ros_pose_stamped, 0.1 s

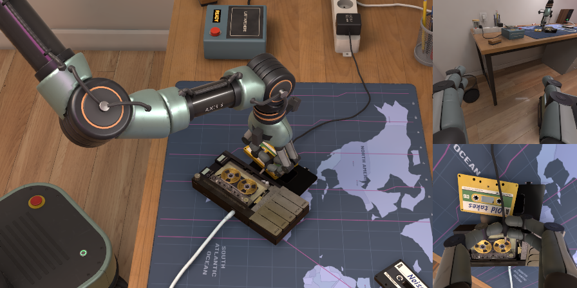R 406 -561 43, 3 0 -100, 15 -99 1, 5, tips 0 -12 129, 12 9 131, -12 10 131. L 503 355 78, 33 -90 -28, -94 -33 -4, 126, tips 0 75 145, 12 -74 147, -12 -74 147. Camera -249 -1206 1137, 42 52 -75, 75 -66 -4
right_pose: {position: {x: 0.4059, y: -0.5608, z: 0.0433}, orientation: {x: 0.997, y: 0.073, z: 0.015, w: 0.003}}
right_gripper: {position: 0.0050}
right_thumb: {thumb_x: 0.0000, thumb_y: -0.0124, thumb_z: 0.1295}
right_index: {index_x: 0.0115, index_y: 0.0090, index_z: 0.1307}
right_middle: {middle_x: -0.0115, middle_y: 0.0105, middle_z: 0.1309}
left_pose: {position: {x: 0.5026, y: 0.3546, z: 0.0784}, orientation: {x: 0.643, y: -0.473, z: 0.501, w: 0.334}}
left_gripper: {position: 0.1261}
left_thumb: {thumb_x: 0.0000, thumb_y: 0.0751, thumb_z: 0.1454}
left_index: {index_x: 0.0115, index_y: -0.0741, index_z: 0.1465}
left_middle: {middle_x: -0.0115, middle_y: -0.0741, middle_z: 0.1465}

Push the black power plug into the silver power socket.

right_pose: {position: {x: 0.3989, y: -0.5593, z: 0.0440}, orientation: {x: 0.998, y: 0.062, z: 0.019, w: 0.000}}
right_gripper: {position: 0.0000}
right_thumb: {thumb_x: 0.0000, thumb_y: 0.0017, thumb_z: 0.1201}
right_index: {index_x: 0.0115, index_y: -0.0039, index_z: 0.1225}
right_middle: {middle_x: -0.0115, middle_y: -0.0035, middle_z: 0.1226}
left_pose: {position: {x: 0.5024, y: 0.3548, z: 0.0784}, orientation: {x: 0.643, y: -0.473, z: 0.501, w: 0.334}}
